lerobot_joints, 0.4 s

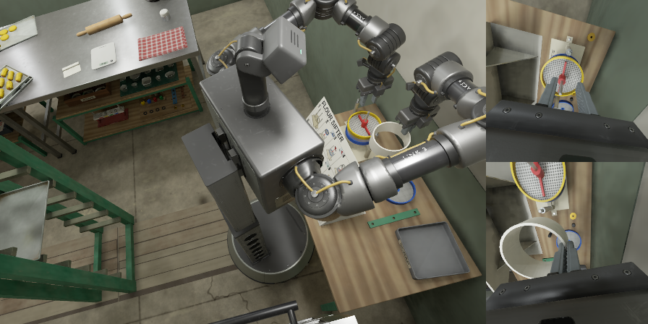R joints 112 18 -115 101 -68 16 90, 539 -146 274, 1 1 -100, 99 -14 1, 4. L joints 106 3 -111 89 -71 15 71, 541 41 245, 0 0 -100, 97 -25 0, 36. Torso joints 879. Base. Camera -109 -432 1154, 10 48 -87, 87 -46 -15
{"right_j1.pos": 112.2, "right_j2.pos": 17.8, "right_j3.pos": -115.1, "right_j4.pos": 100.9, "right_j5.pos": -67.9, "right_j6.pos": 16.4, "right_j7.pos": 89.8, "right_grip.pos": 3, "left_j1.pos": 105.6, "left_j2.pos": 3.5, "left_j3.pos": -110.7, "left_j4.pos": 88.8, "left_j5.pos": -70.6, "left_j6.pos": 15.3, "left_j7.pos": 70.7, "left_grip.pos": 33, "t1.pos": 879.2, "forward.pos": 0.0, "left.pos": 0.0, "turn_left.pos": 0.0}

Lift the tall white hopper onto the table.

{"right_j1.pos": 110.6, "right_j2.pos": 31.8, "right_j3.pos": -118.6, "right_j4.pos": 116.4, "right_j5.pos": -67.0, "right_j6.pos": 7.5, "right_j7.pos": 82.3, "right_grip.pos": 0, "left_j1.pos": 98.2, "left_j2.pos": -1.4, "left_j3.pos": -112.4, "left_j4.pos": 85.7, "left_j5.pos": -68.0, "left_j6.pos": 9.2, "left_j7.pos": 72.9, "left_grip.pos": 33, "t1.pos": 879.3, "forward.pos": -0.2, "left.pos": 0.0, "turn_left.pos": 0.0}
